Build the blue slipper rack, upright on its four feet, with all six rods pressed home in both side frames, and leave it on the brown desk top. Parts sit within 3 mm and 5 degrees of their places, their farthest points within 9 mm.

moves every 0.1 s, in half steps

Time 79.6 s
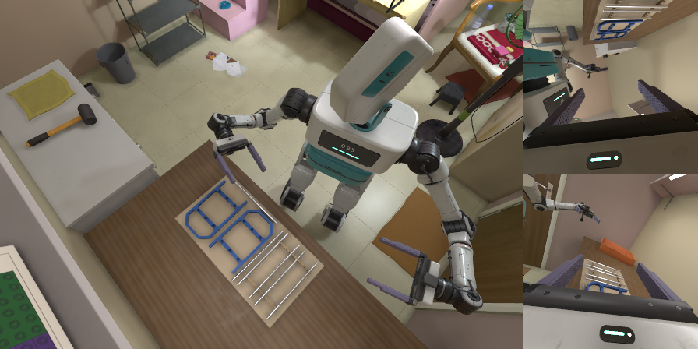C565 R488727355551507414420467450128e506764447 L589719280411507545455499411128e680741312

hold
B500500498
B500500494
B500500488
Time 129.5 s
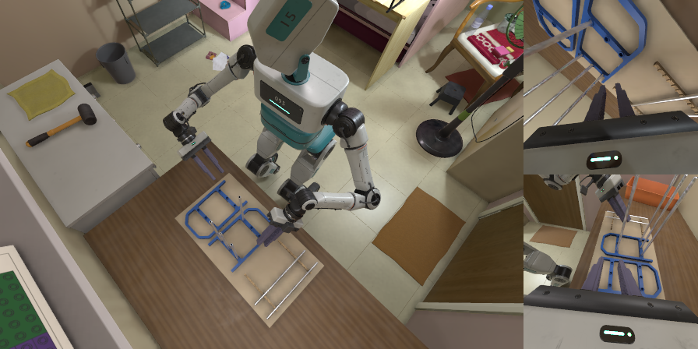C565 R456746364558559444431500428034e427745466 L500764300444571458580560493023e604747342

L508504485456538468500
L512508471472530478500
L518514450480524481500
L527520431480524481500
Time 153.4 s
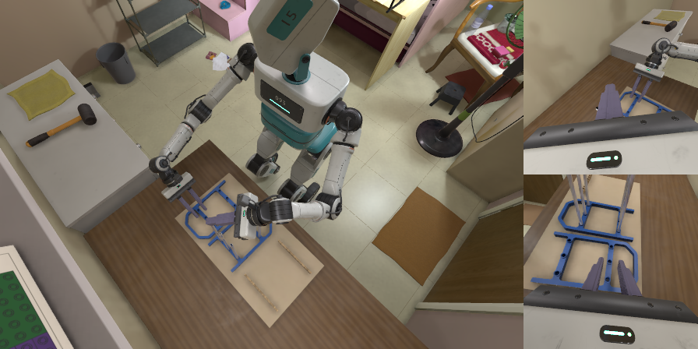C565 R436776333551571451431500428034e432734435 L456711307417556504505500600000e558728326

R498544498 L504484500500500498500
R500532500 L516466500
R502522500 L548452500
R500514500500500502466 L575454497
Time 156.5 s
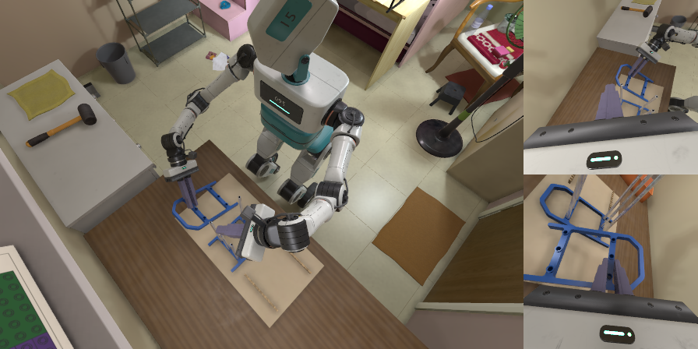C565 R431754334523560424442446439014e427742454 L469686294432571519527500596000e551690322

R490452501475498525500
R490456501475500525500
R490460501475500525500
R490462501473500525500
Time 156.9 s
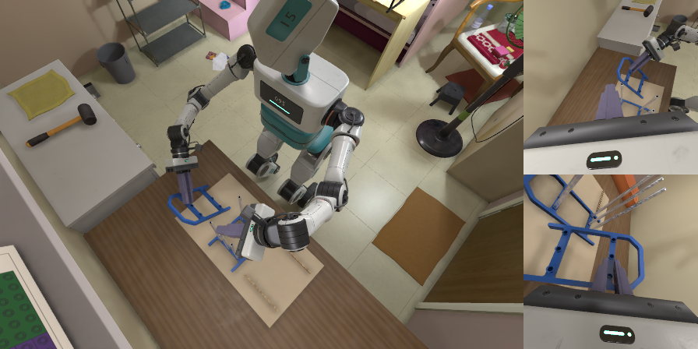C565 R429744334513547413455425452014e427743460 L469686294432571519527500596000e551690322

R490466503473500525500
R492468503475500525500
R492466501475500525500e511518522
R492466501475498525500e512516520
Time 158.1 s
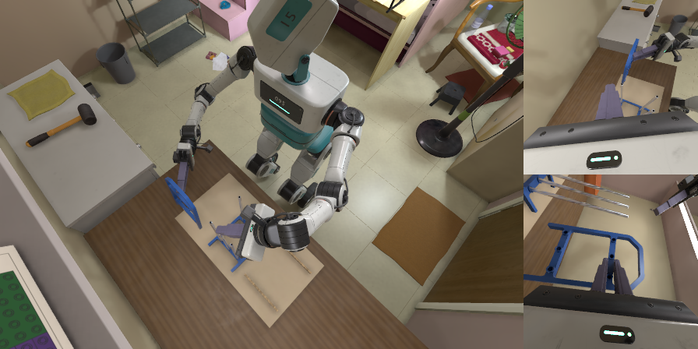C565 R428720335500491400511401509014e431751473 L469686294432571519527500596000e551691321

R510458497475500525500
R512458497477500525500
R514460498475498525500
R514460498474498527500
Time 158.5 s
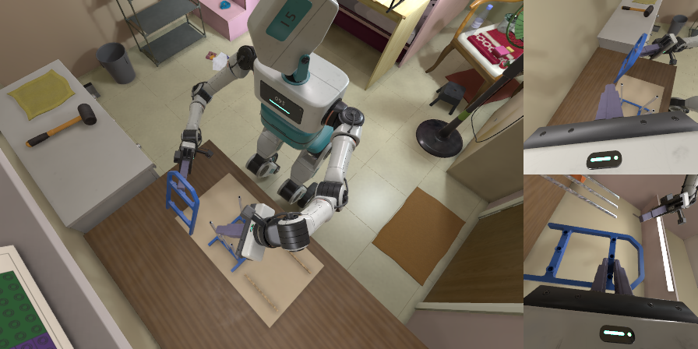C565 R430712334504474403527407526014e429748472 L469686294432571519527500596000e551691321

R523462497474500527500
R535462492475500525500
R544464489475500525500
R550466490474500527500
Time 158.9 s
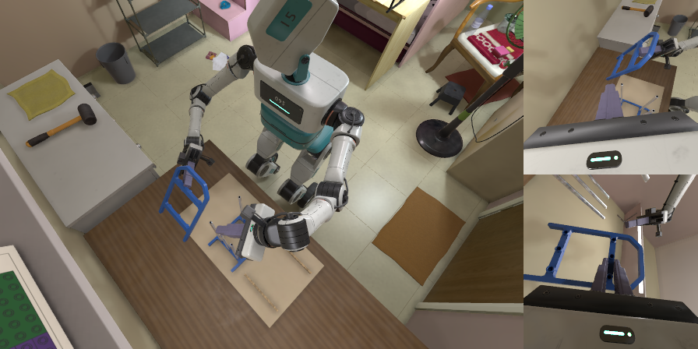C565 R439703332512455411547424545014e428746467 L469686294432571519527500596000e551691321

R554468489475500525500
R554468489475500525500e503494460
R554468489473500527500e497484457
R554470489474498527500e495478455
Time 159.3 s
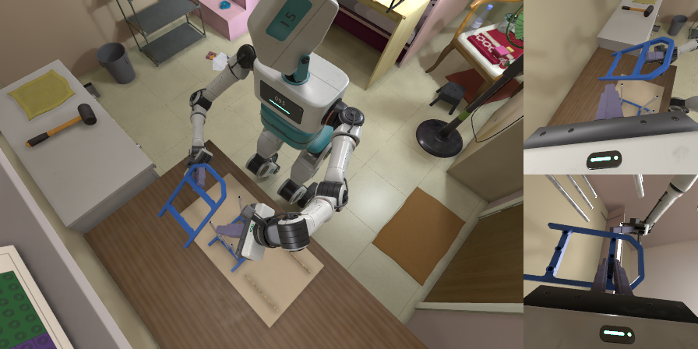C565 R449696330521443421559443557014e429745458 L469686294432571519527500596000e551691321

R558474489475498525500e498478453
R562480487475500525500e500478452
R570492485474502527500e509484447
R579504483476500527500e515484443
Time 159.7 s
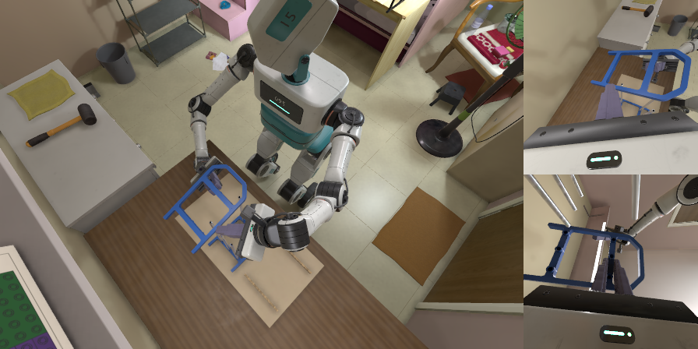C565 R464692328533433433568468566014e429741447 L469686294432571519527500596000e551691321

R583512482477500525500e521484440
R583516482477500523500e526484439
R572516485481500520500e527488447
R556512489486500516500
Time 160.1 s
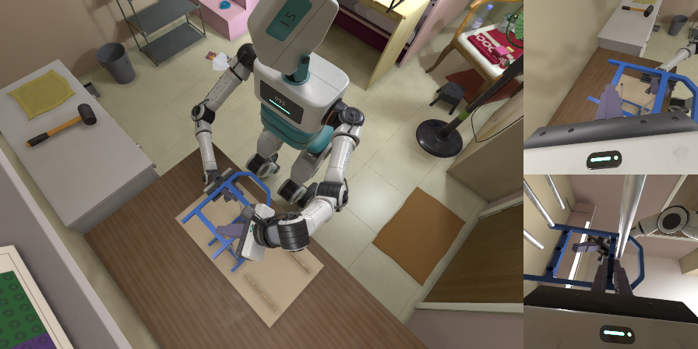C565 R483696324547429447571495570014e435738434 L469686294432571519527500596000e551691321

R535506492491500511500
R517504494495500505500
R506502499
hold
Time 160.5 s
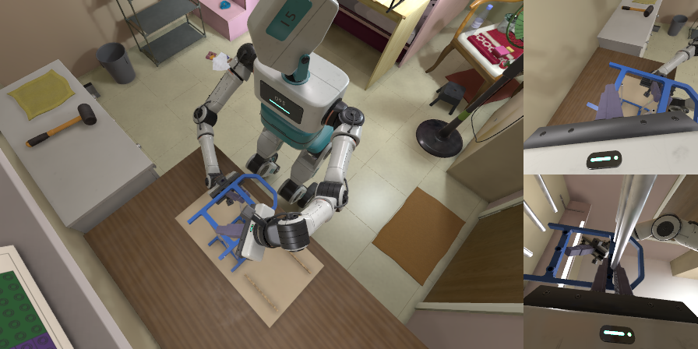C565 R487697323549430449572500570014e438737431 L469686294432571519527500596000e552691321

hold
hold
R498500498498500500500
hold
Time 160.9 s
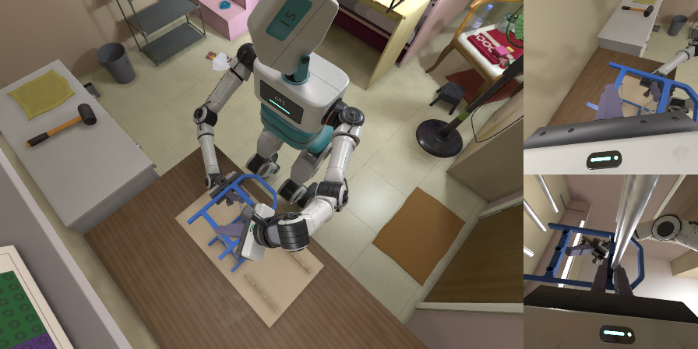C565 R486697323549429449572500570014e438737431 L469686294432571519527500596000e552691321

R502502500
R502508502
R502520500e499496496
R500530500e499494492
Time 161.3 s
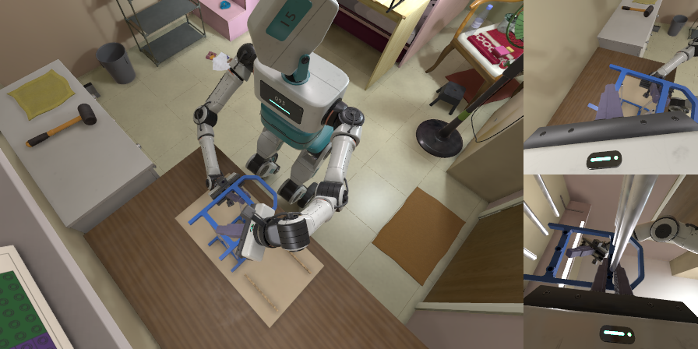C565 R487700323549429450572500570014e438737430 L469686294432571519527500596000e552691321

R498536500e509504493 L500512500
R500538500 L498540500
R502536498498498502500 L498562500
R500526498 L500568498
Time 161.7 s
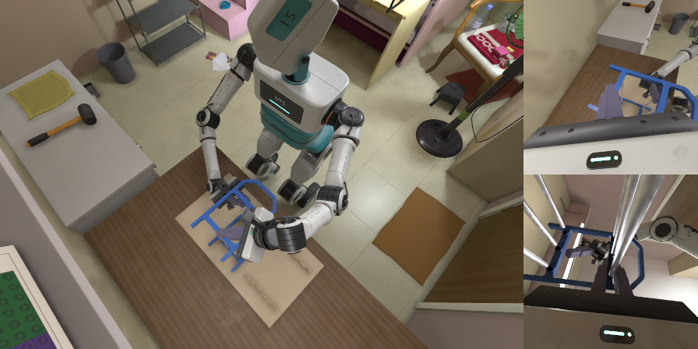C565 R486707323550429450571501570014e441739429 L469694294432571519527500596000e553698321

R500516500500500500500 L500560500
R500514500 L500548500e506540501
R500514500 L500538500
R500512500 L500528500
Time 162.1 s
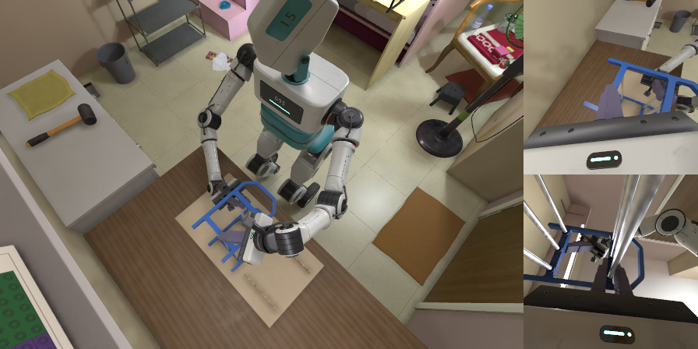C565 R486711323550429450571501570014e442740428 L469706294432571519527500596000e556707321

R500510500 L500520500
R502512500 L500514500
R502516500 L500516500
R500522498 L500522500
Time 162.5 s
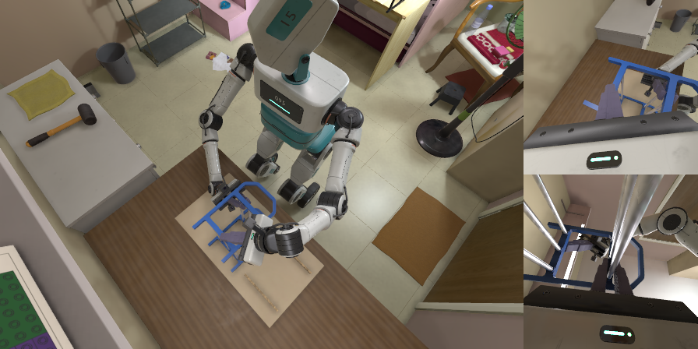C565 R487713323549428451571501570015e443741428 L469709294432571519527500596000e557710321

R500524498502498502500 L500524498
R500518496 L500518498502500496500
R500518496504500502500 L500518498
Re494496499
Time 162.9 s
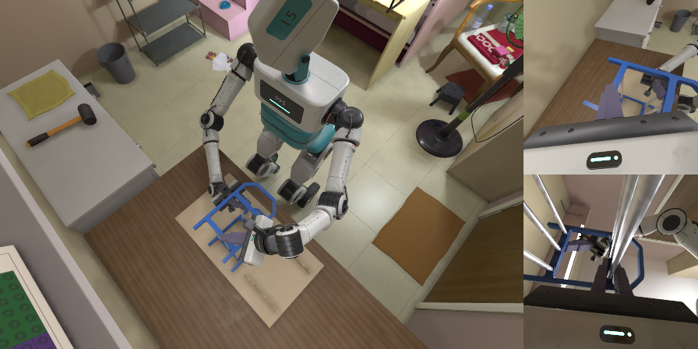C565 R487714323550428451571501570014e444741427 L469710294432570519527500596000e557711321

hold
hold
R499512496 L498512498500500498500
R498508498502500502520 L498508500
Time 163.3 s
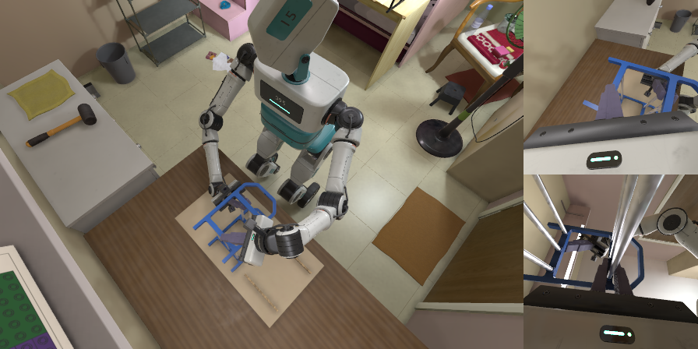C565 R487714323550428451571501570014e444740427 L469710294431570519527500596000e557711321

R498506498 L498506500
hold
hold
hold
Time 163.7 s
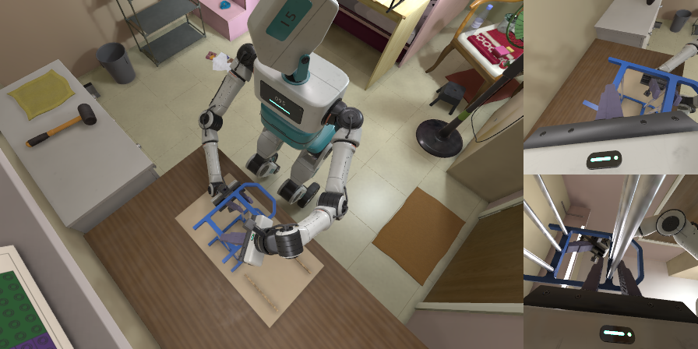C565 R486715323550429450571501570034e444740427 L469710294432570519527500596000e557711321

hold
R500500500
hold
R498502502502500500500 L502504498
R491508507504500502500 L504498499
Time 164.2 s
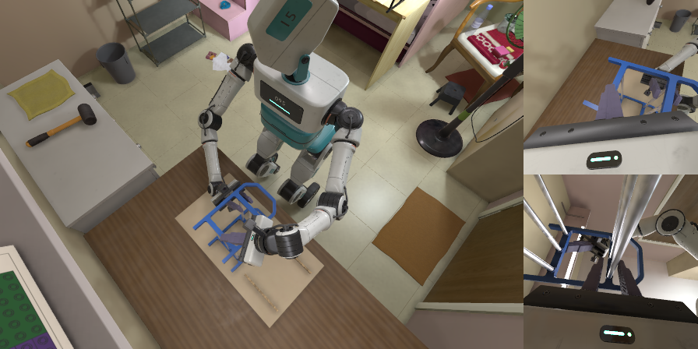C565 R486715323551430450571501570034e443740428 L469710294432571519527500596000e557711321

R482516516509500507500 L513486496500500498510
R474522527512500514500 L521468491500500500507
R468528534516500518500 L530454484500500500518
R465534536522500521500 L537446474
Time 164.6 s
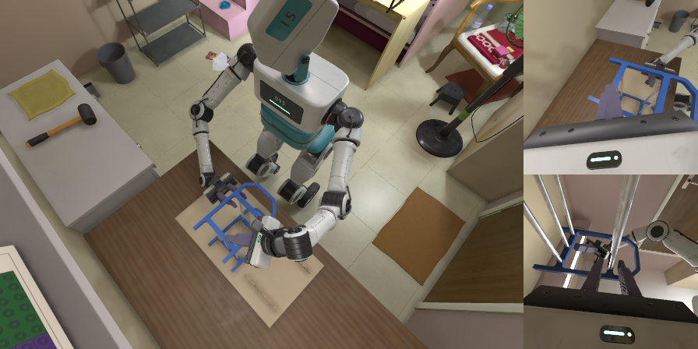C565 R480721329557442442571501570034e433738437 L475702291432571519527499596004e558706320

R470538533523500523500 L542438467500500500531e517438492
R479538524525498525500e448446542 L547434461e523424493
R488538513525498525500e456438529 L547438459498500500522e518424498
R493540505527500526500e465440520 L541446465
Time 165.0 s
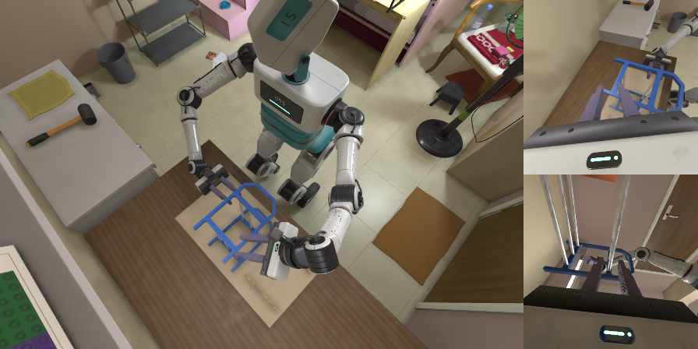C565 R476730334566466433571501570034e421727447 L485689283432571519527500596034e562690319

R498540502527500526500e470434512 L530460471
R500538502527500527500e475428503 L518474482
R502540500529500528497e480422498 L509486489500498500500
R502540500529500526500e487416490
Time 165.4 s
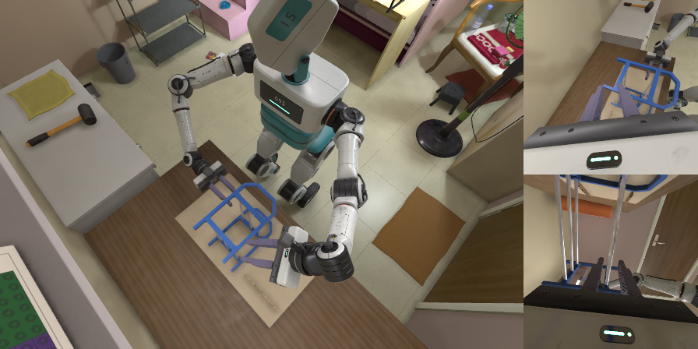C565 R476739334570495429571500570034e416712449 L489683279432571519527500596034e562681320

R500540500529500526500
R500538500527500527500
R500536502525500525500 L500500500
R500534502523500523500
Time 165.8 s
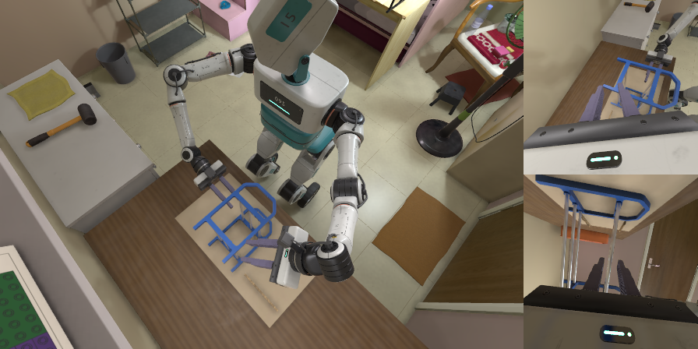C565 R475747334568523430571500570031e415696446 L489683279432571519526500596034e561681320

R500526500520500519500
R500516500513500512500
R500510500507500507500
hold
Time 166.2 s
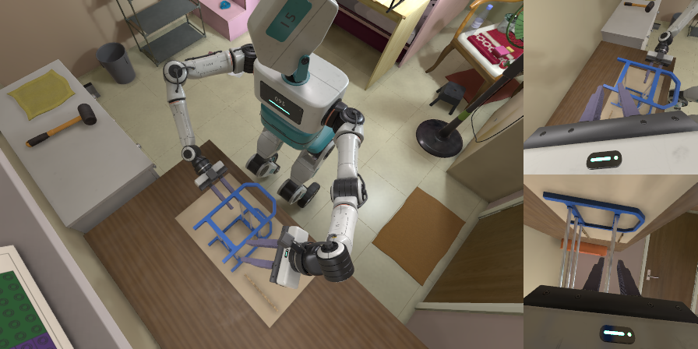C565 R475751334566534433572500570031e417688443 L489683279432571519526500596034e561681320

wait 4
R500498500
hold
hold
hold
